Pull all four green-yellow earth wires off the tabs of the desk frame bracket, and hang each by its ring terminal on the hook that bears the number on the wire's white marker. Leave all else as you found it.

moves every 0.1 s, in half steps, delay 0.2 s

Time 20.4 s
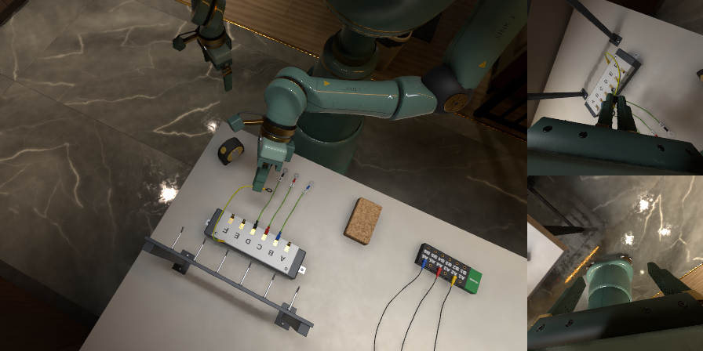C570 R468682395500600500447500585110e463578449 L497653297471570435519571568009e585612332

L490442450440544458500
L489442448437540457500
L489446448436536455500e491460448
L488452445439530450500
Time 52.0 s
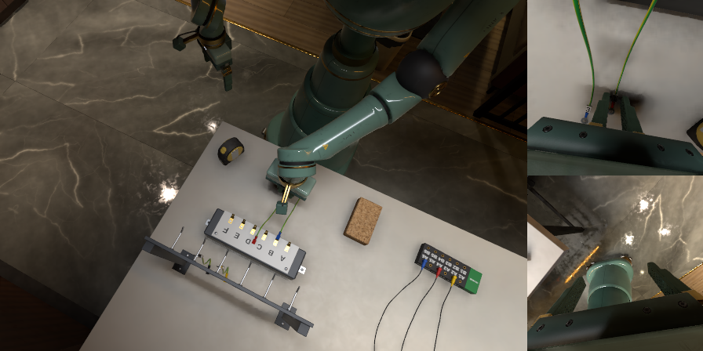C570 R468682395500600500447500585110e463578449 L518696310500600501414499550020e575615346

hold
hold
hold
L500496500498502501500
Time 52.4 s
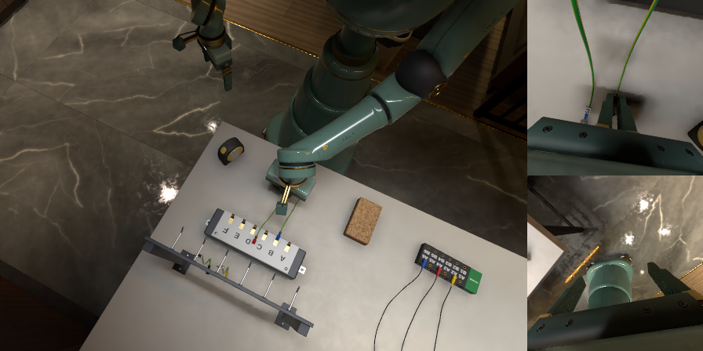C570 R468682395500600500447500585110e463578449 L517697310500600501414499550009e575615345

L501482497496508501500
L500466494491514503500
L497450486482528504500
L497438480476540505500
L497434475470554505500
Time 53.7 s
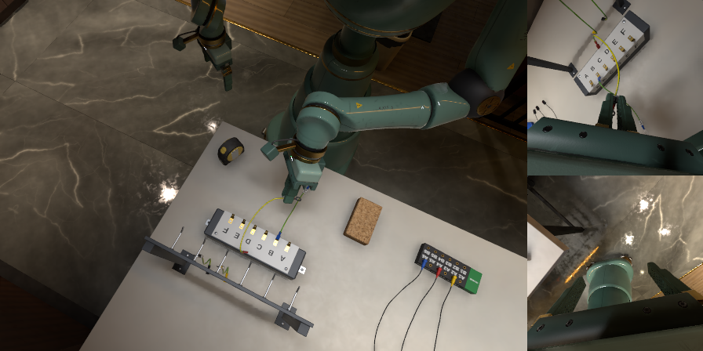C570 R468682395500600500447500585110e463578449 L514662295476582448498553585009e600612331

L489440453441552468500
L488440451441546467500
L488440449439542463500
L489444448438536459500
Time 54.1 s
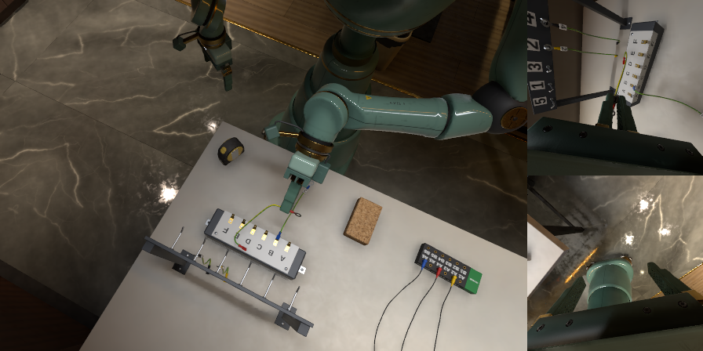C570 R468682395500600500447500585110e463578449 L512648285467561428543578546009e602605319

L489448447438532459500
L485454444441528456500e485464459
L485462442446524452500
L487484443458518456500
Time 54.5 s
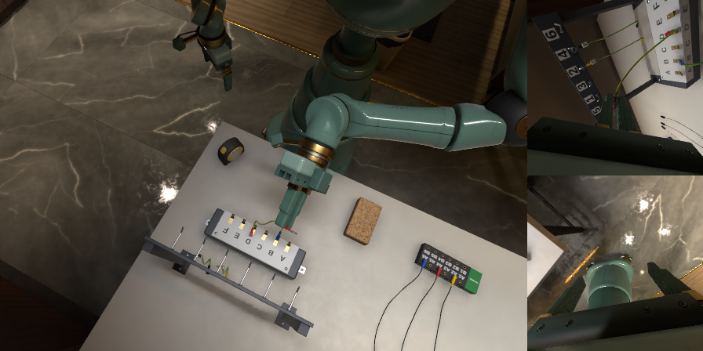C570 R468682395500600500447500585110e463578449 L509637273461535415573568494009e599598310

L488504451470514466500
L492516467483508478500
L497524480494504489500
L498520490498502494500
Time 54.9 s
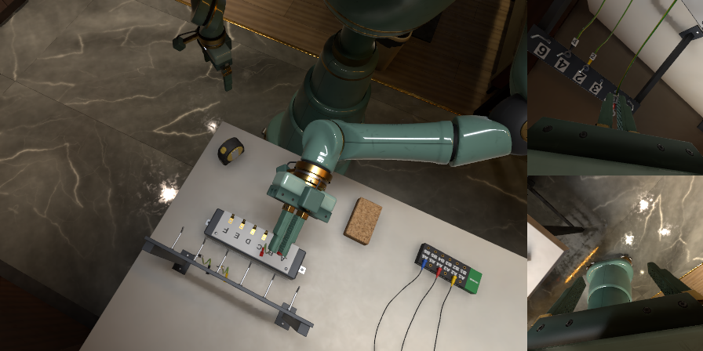C570 R468682395500600500447500585110e463578449 L506635261458521412587537467009e595594306

L499512496
L499506498
L500502500500500500500
L500500500
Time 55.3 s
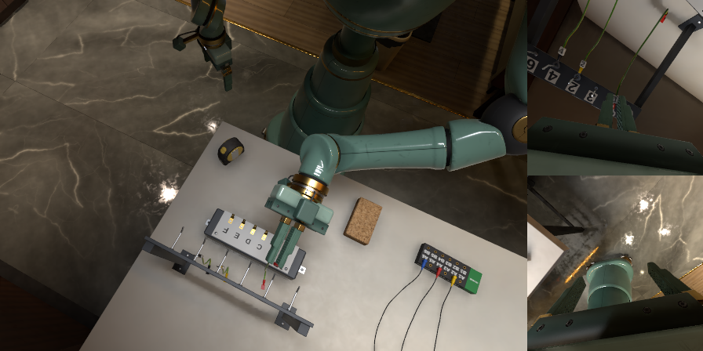C570 R468682395500600500447500585110e463578449 L505638259458521412588534466009e593594307

L500500500
hold
hold
hold
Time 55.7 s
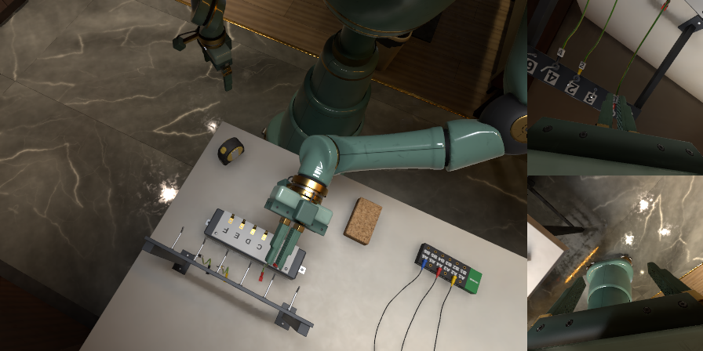C570 R468682395500600500447500585110e463578449 L505639259458521412588534466009e593594307

hold
hold
hold
hold
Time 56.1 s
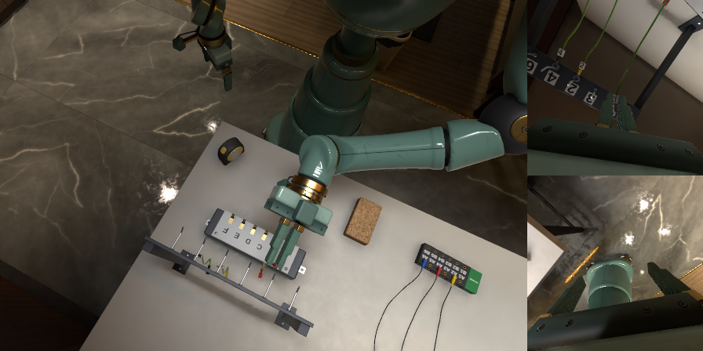C570 R468682395500600500447500585110e463578449 L505639259458521412588534466009e593594307

hold
hold
L497502492
L493504488
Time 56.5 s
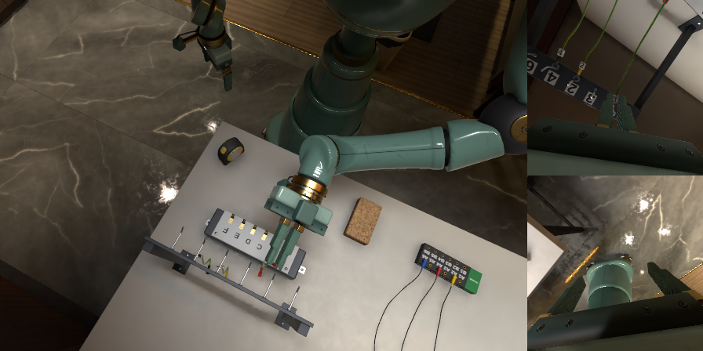C570 R468682395500600500447500585110e463578449 L505639259458521412588534466009e593594307

L493506488
L494508489
L494508489
L494508489
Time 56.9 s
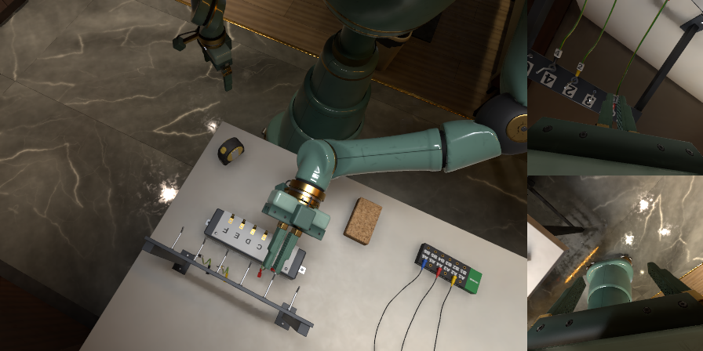C570 R468682395500600500447500585110e463578449 L504640256458521412588534466009e591594307

L494506485498500501500
L493504481
L491502482496500501500
L491498482
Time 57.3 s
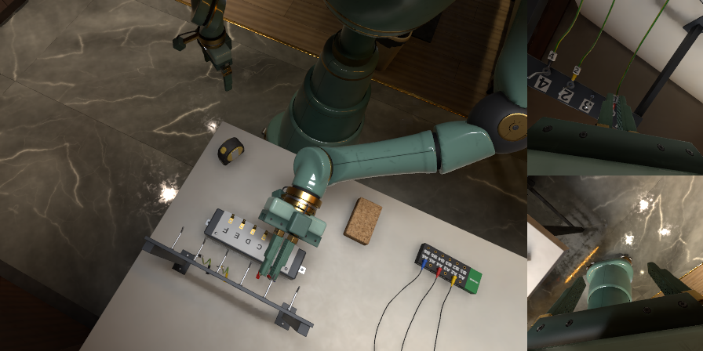C570 R468682395500600500447500585110e463578449 L503642253458520412588534466009e588595308

L493498486498500501500
L497498491498500501500
hold
hold
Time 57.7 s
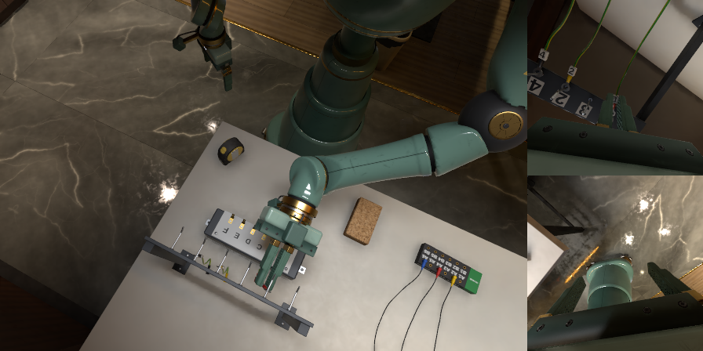C570 R468682395500600500447500585110e463578449 L501642249458518411587534465009e585595308

hold
hold
L500500500
hold
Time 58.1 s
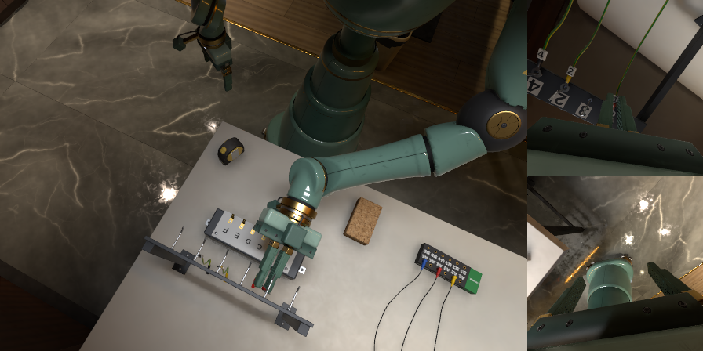C570 R468682395500600500447500585110e463578449 L501642249458518411587534465009e585595308

L500498500500500500511
hold
L501498502
L507498512501500502500
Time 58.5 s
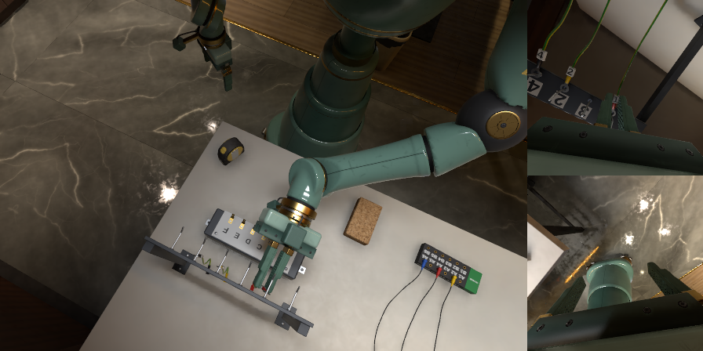C570 R468682395500600500447500585110e463578449 L501642249458518411587534465020e585594308

L515498529503500503500
L519498540517496511500
L522500547534490524500e537500497
L522506547546482538500e535502502
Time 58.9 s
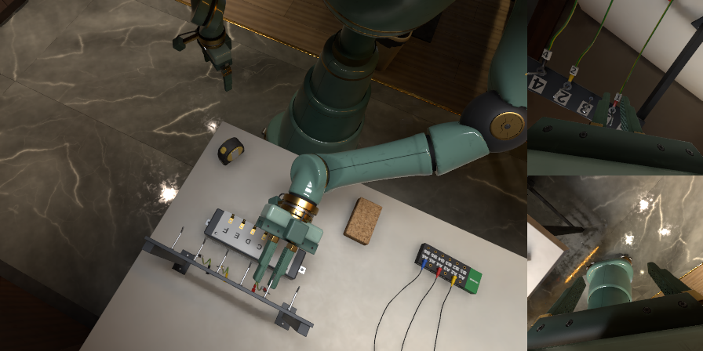C570 R468682395500600500447500585110e463578449 L503641253458520412587537467020e590595308

L520510542554476548500
L516512539556470554500
L516514539558464558500
L515518539555460556500
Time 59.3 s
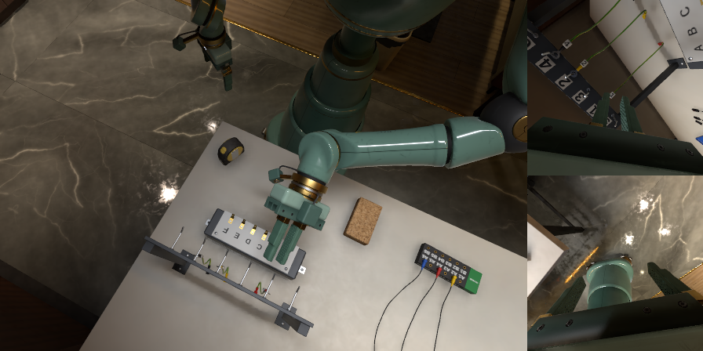C570 R468682395500600500447500585110e464578449 L507643263461539417573569498020e597597310

L514520538554456553500
L513524536553452551500e507528531
L513528534552450549500
L512530532551446545500
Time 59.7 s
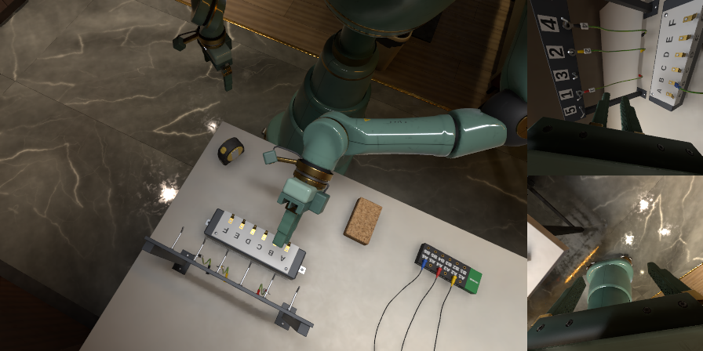C570 R468682395500600500447500585110e463578449 L510647271466557426531582549020e600603316

L511532530550442543500
L508534527549440540500
L507536525547438536500
L506538521544436533500
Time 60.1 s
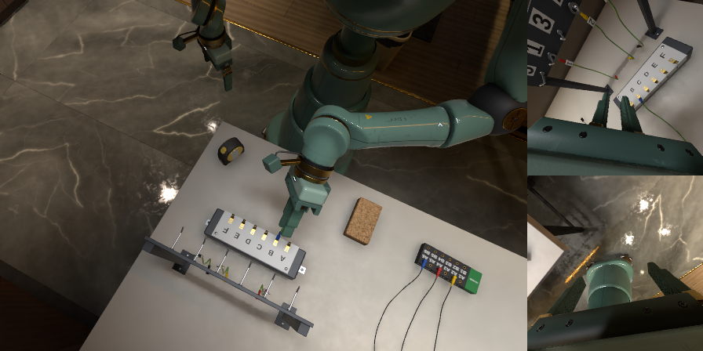C570 R468682395500600500447500585110e463578449 L512655279472575440471553580020e599610327

L504538516543434529500
L502538512537438525500e462514535
L500534506528448519500
L498530501523460515500
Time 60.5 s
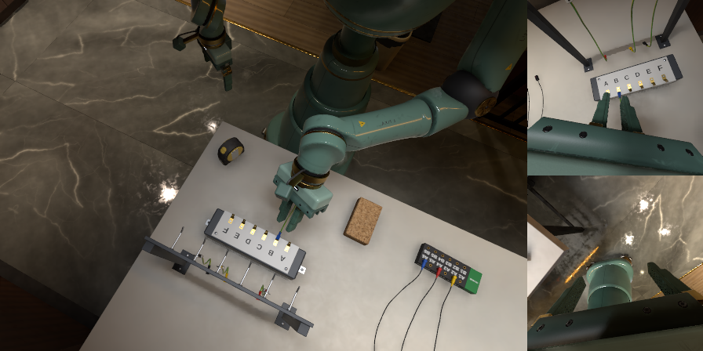C570 R468682395500600500447500585110e463578449 L513663282478586454429519568020e591615337

L497528499514470510500
L499522498507480506500
L499512498503490503500
L499506498501496502500
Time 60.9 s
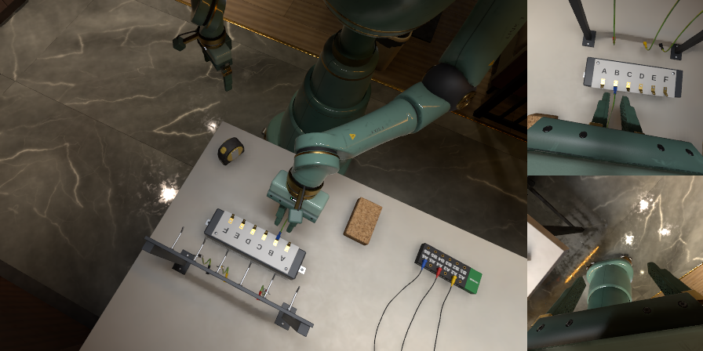C570 R468682395500600500447500585110e463578449 L513670282482590461411502545020e586616340

L500504500501498502500
hold
hold
L500498500500500500500
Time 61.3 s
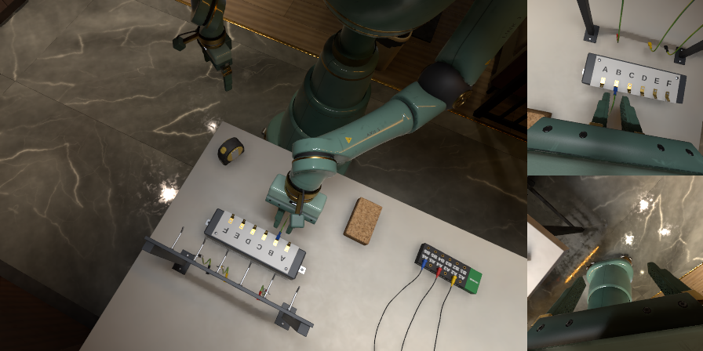C570 R468682395500600500447500585110e463578449 L513671282482591462410500543020e585616340

hold
hold
L500498500
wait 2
L499510496
L497522492
L497524491
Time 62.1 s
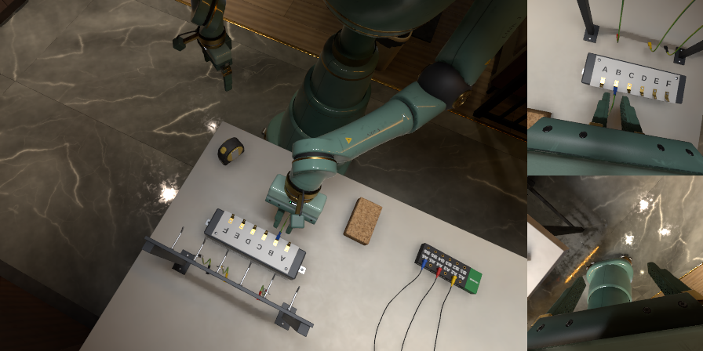C570 R468682395500600500447500585110e463578449 L512672281482591462410500543020e584615339

L497520491
L498514494
L499510498
L499504498
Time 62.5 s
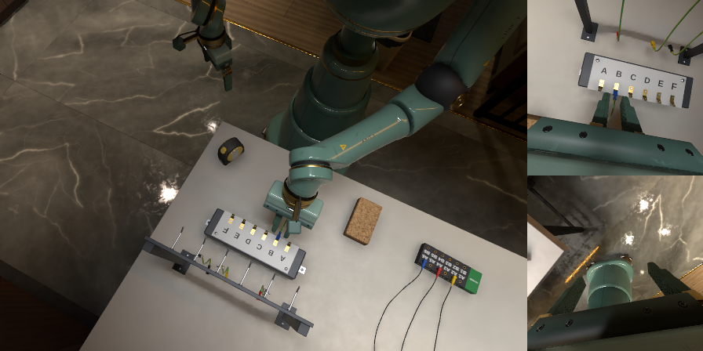C570 R468682395500600500447500585110e463578449 L512676279482591462410500543020e583614338

L499502498
hold
hold
L501498502500500500480
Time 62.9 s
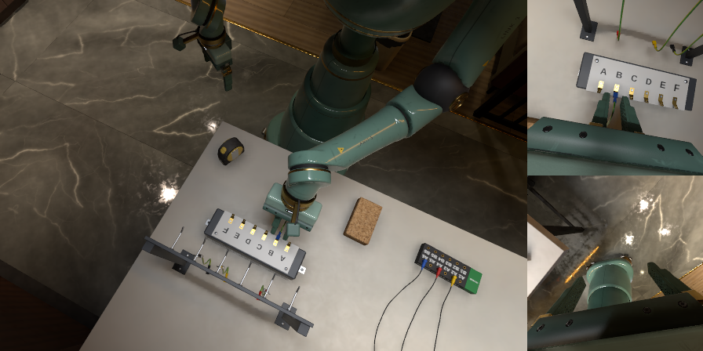C570 R468682395500600500447500585110e463578449 L511678279482591462410500543020e582614337

hold
hold
hold
hold
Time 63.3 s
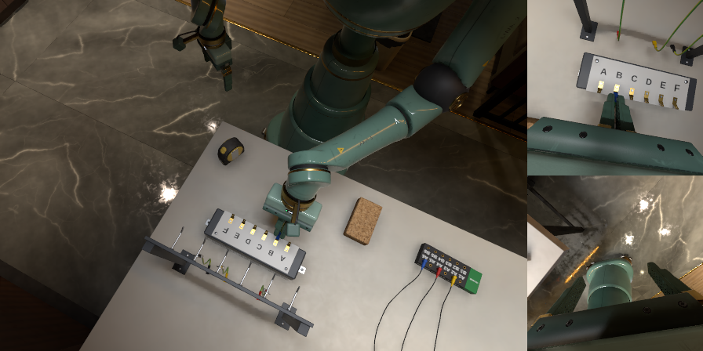C570 R468682395500600500447500585110e463578449 L511678279482591462410500543004e582614337

L502496506
L505490509
L507486512
L508482516
L509478518
L510478520
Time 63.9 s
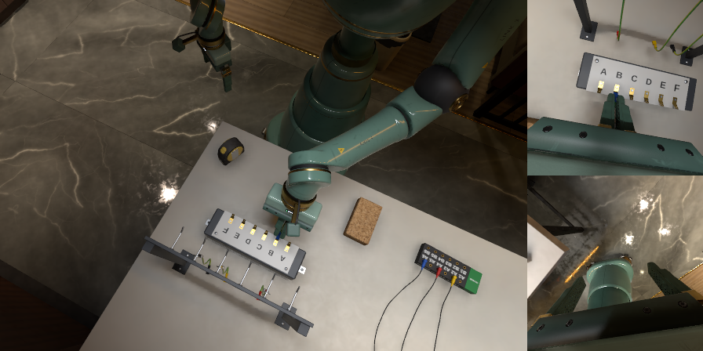C570 R468682395500600500447500585110e463578449 L512677279482590462410500543004e583615338

hold
hold
L499502496
hold
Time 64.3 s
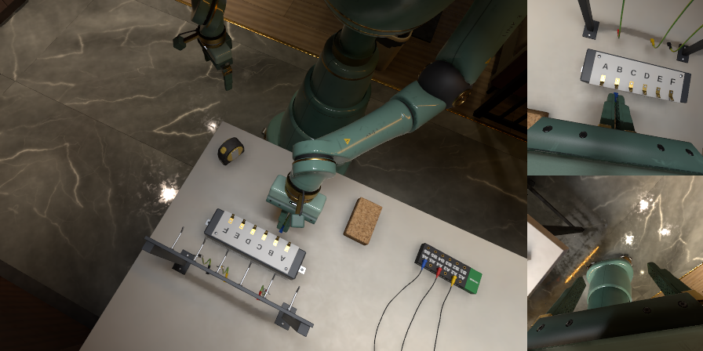C570 R468682396500600500447500585110e463578449 L513674282482591462410500543004e585616340

hold
L492498495
L479498482
L469500473
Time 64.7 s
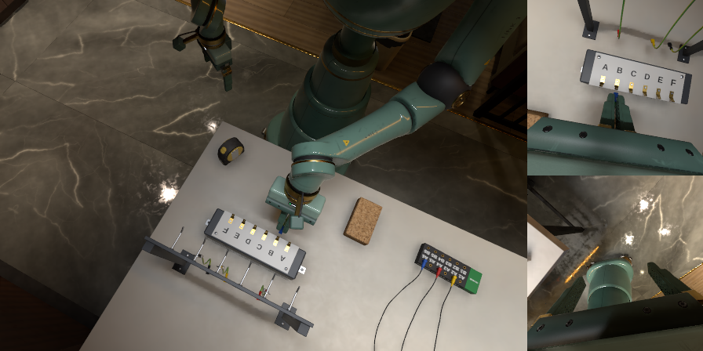C570 R468682395500600500447500585110e463578449 L512674281482591462410500543004e584615339

L465502470
L476508477
L489516487
L496516495
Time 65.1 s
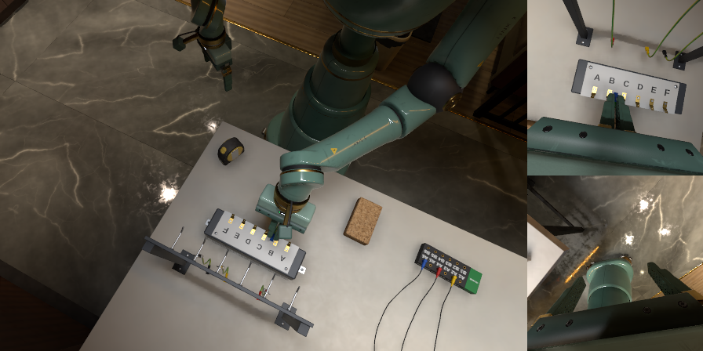C570 R468682395500600500447500585110e463578449 L506675276482591462410500543004e576612335

L499510498500500500516
hold
L500500500
hold
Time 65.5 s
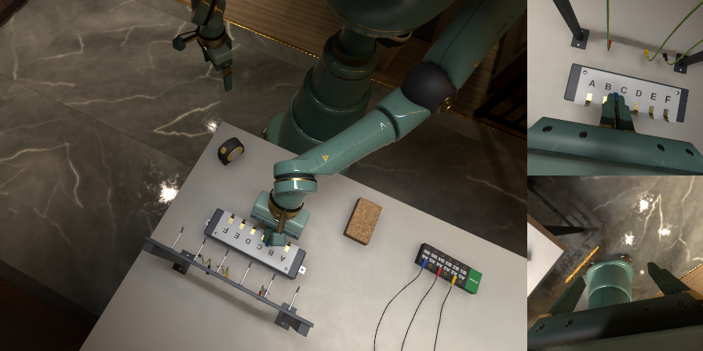C570 R468682395500600500447500585110e463578449 L505678274482591462410500543020e574611334

hold
L505488509
L512474521502500499500
L529474545511502494500
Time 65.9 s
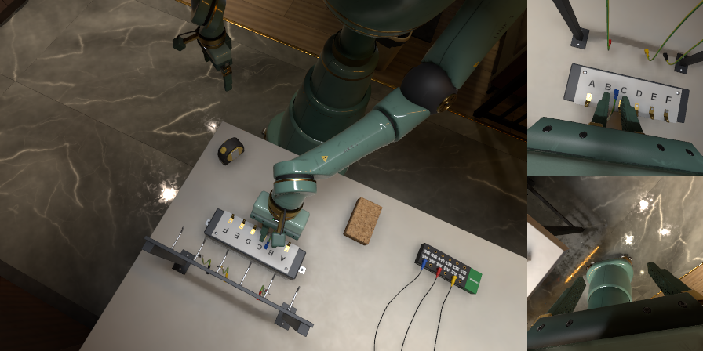C570 R468682395500600500447500585110e463578449 L505677275482591462410500543020e575611334

L546480566520508486500e533518526
L559502585529516481500e535518530
L568526596534520477500e531516533
L563544590535522479500
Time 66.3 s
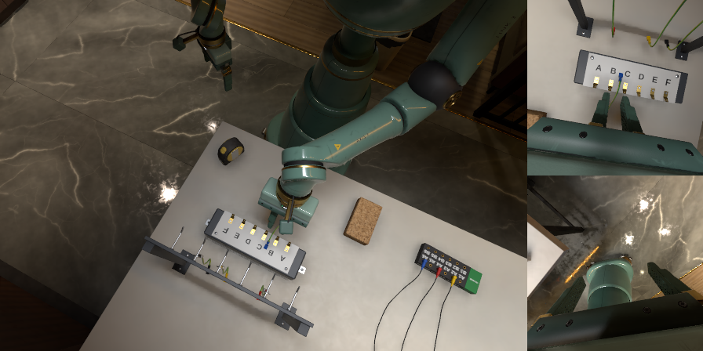C570 R468682395500600500447500585110e463578449 L512673286487595472412501547020e582615341

L551554575532520482500
L536552551523514487500
L519540527512506493500
L509528512
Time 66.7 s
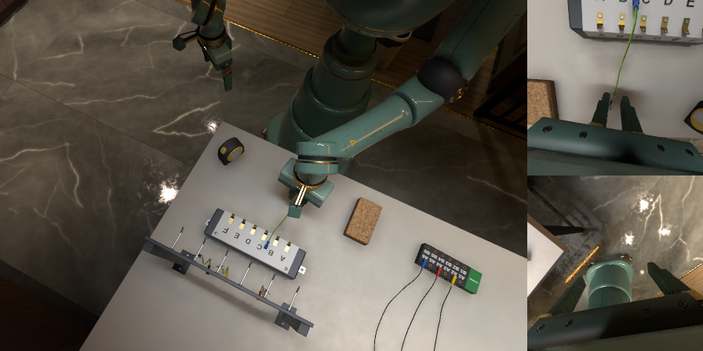C570 R468682395500600500447500585110e463578449 L525684305499600498421501561020e586617345

L505516507
L503508503
hold
L500502500
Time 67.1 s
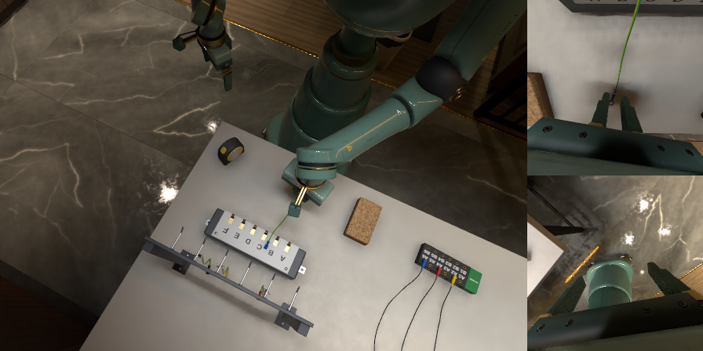C570 R468682395500600500447500585110e463578449 L527689306500600500421500561020e586617345

L500500500
hold
hold
L502514499500506500500
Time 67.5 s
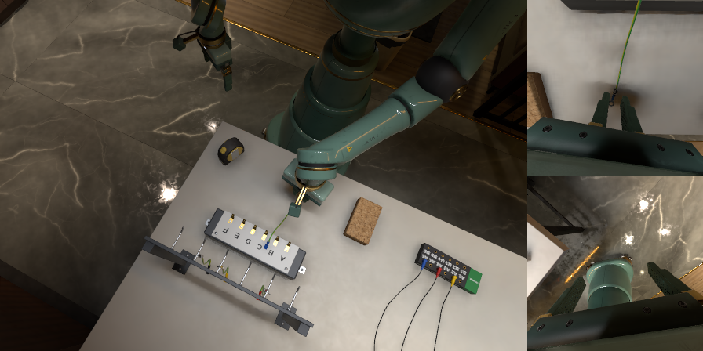C570 R468682395500600500447500585110e463578449 L526689306500600500421500561020e586617345

L499526498500512500500
L499526498
L500522500501504502500
L501516502
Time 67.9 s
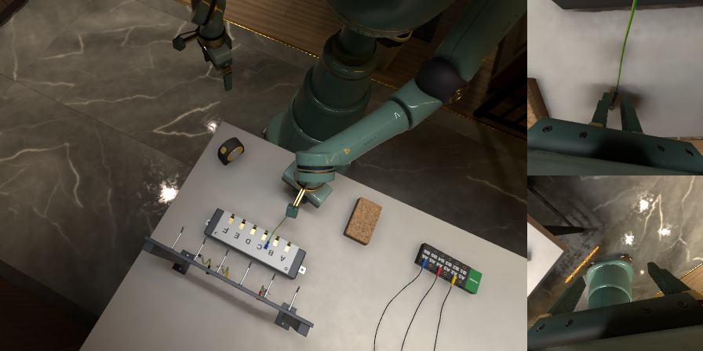C570 R468682395500600500447500585110e463578449 L526694306500600500425500566020e585616343

L500508500
L500504500
L500502500500500500480
hold
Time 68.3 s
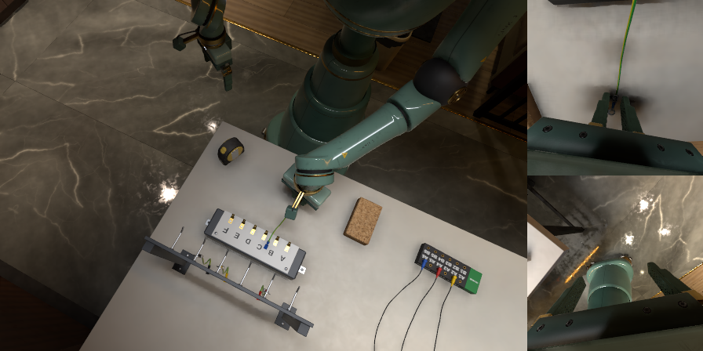C570 R468682395500600500447500585110e463578449 L526696306500600500425500566015e584616343

hold
hold
L500496500
L499480498494506502500
L495462493489516504500
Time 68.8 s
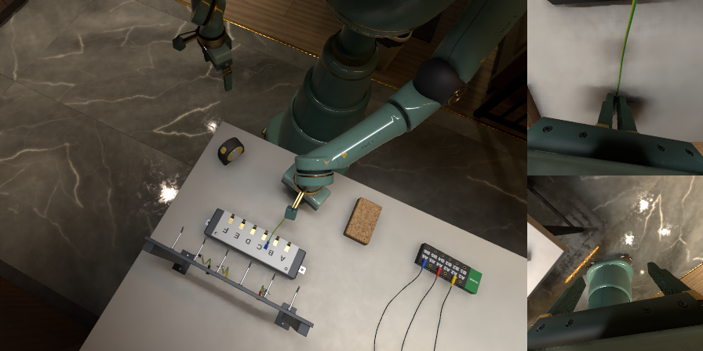C570 R468682395500600500447500585110e463578449 L526696306500600500425500566009e584616342

L493446488482530504500
L489434483474542505500
L485428478466556506500
L479426473458568503500
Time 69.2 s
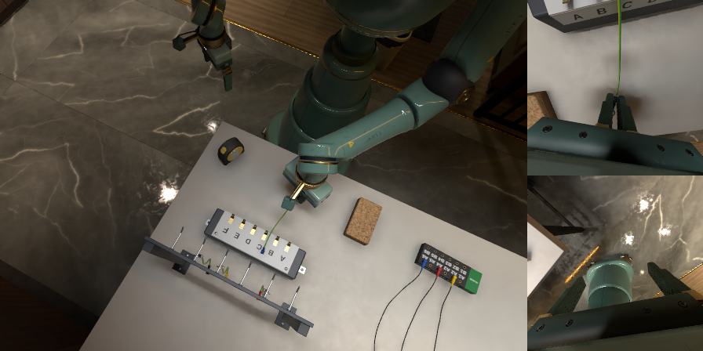C570 R468682395500600500447500585110e463578449 L524683303493598484445510583009e591617343

L476428470452570498500
L475428467449570493500
L474426465446568488500
L472428464445564484500
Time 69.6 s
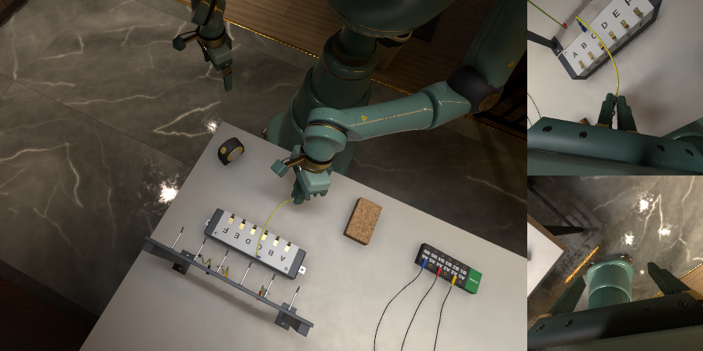C570 R468682395500600500447500585110e463578449 L519667296480588456494544590009e600614336

L470430460443560478500
L470432460441558473500
L469432458438552470500
L467432457434548467500e486466450
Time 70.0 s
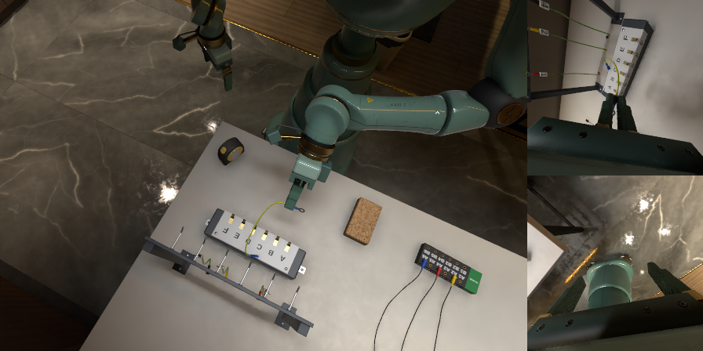C570 R468682395500600500447500585110e463578449 L513653289470570435535571561009e602609325

L466436455435542462500e478468453
L466438453434538460500e472470459
L462444450435532456500e468472465
L462454448438528455500e461472470
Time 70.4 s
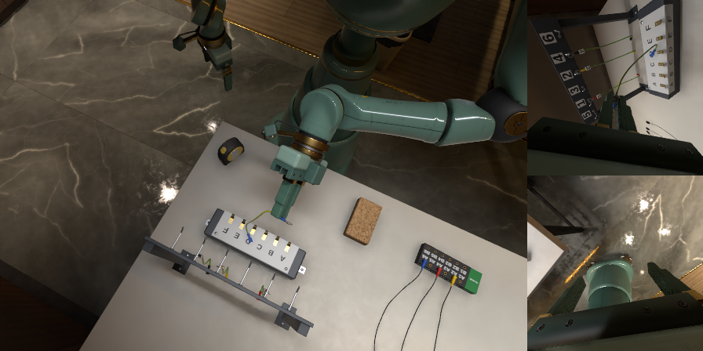C570 R468682395500600500447500585110e463578449 L506639279462542418569573505009e598602315

L462474450452520456500e461474476
L466492453465516462500
L475512467478510476500
L486526480491504488500
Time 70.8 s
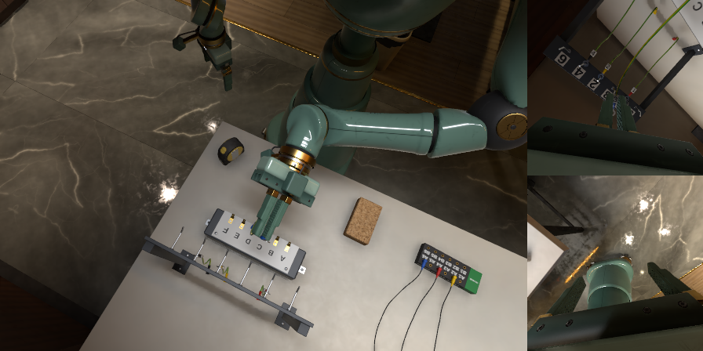C570 R468682395500600500447500585110e463578449 L497633266458521412587538468009e589596309

L495524491498502494500
L497514497
L499506498
L499504498
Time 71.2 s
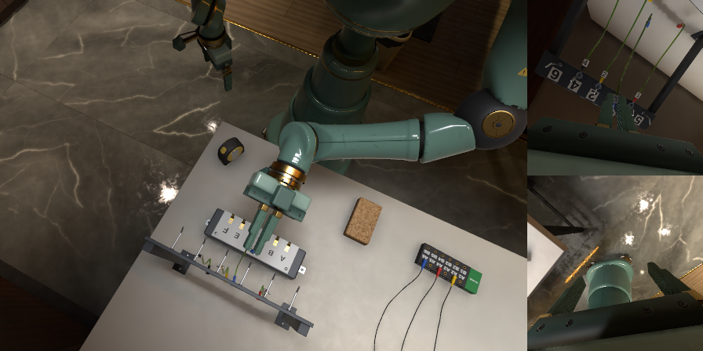C570 R468682395500600500447500585110e463578449 L495637264457520412588534465009e585596310

L500502500499500498500
hold
hold
hold
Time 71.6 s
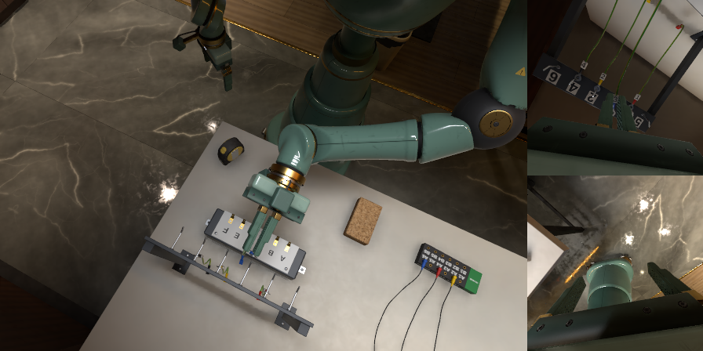C570 R468682395500600500447500585110e463578449 L495638264457521412588533465009e584597310

hold
L498504494
L495508487
L494508485
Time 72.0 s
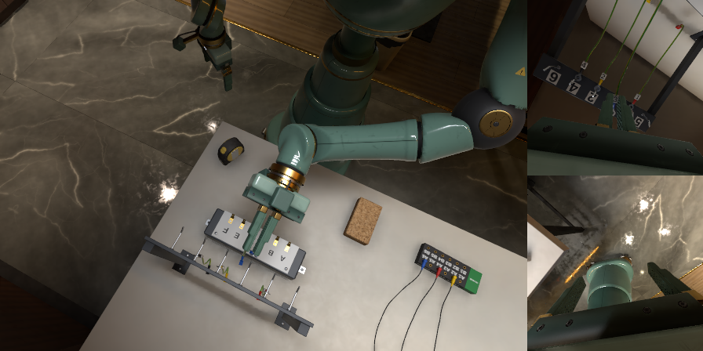C570 R468682395500600500447500585110e463578449 L495638263457521412588533465009e584597310

L496508489
L496508489
L496508489
L493506486
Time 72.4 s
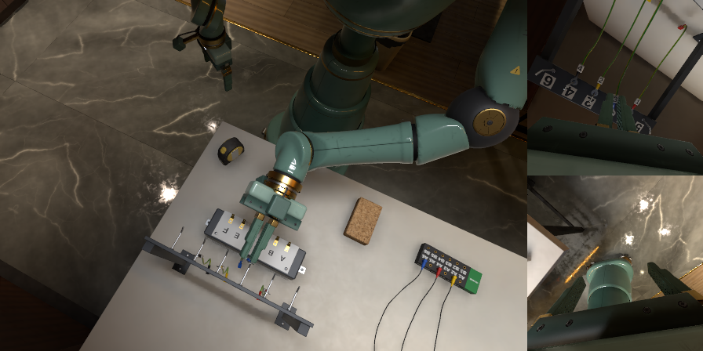C570 R468682395500600500447500585110e463578449 L494640260457521412588533465009e582596311

L491504482498500501500
L491502482
L493500481497500503500
L494498485
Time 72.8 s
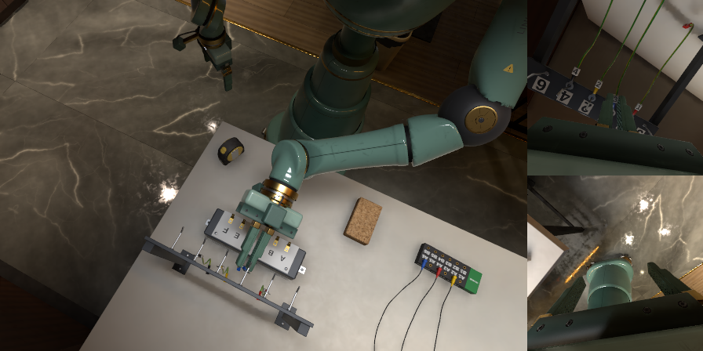C570 R468682395500600500447500585110e463578449 L491641256457519412588533465009e578596311

L495500491
hold
hold
hold
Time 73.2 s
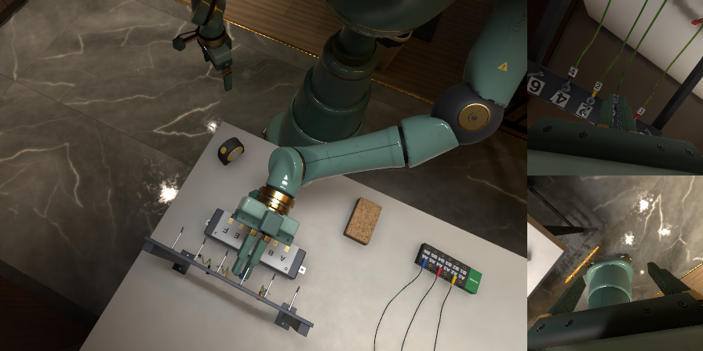C570 R468682395500600500447500585110e463578449 L490642254457518411587534465009e576596312

hold
hold
hold
hold
